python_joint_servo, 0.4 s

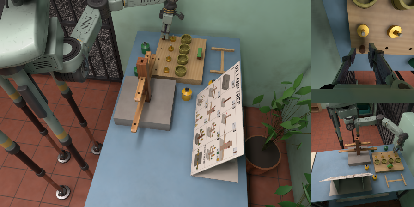R joints -73 97 94 73 85 96 20, 691 380 85, -13 4 -99, -34 -94 0, 34. Torso joints 617. Base. Camera 454 -759 1033, 8 57 -82, 98 -18 -4
arm.servo_j([-1.277, 1.687, 1.637, 1.277, 1.485, 1.670, 0.350])
arm.gripper.move(0.034)
torso.move(0.617)
base.move(0.000, 0.000, 0.000)

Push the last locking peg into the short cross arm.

arm.servo_j([-1.278, 1.658, 1.660, 1.283, 1.505, 1.639, 0.345])
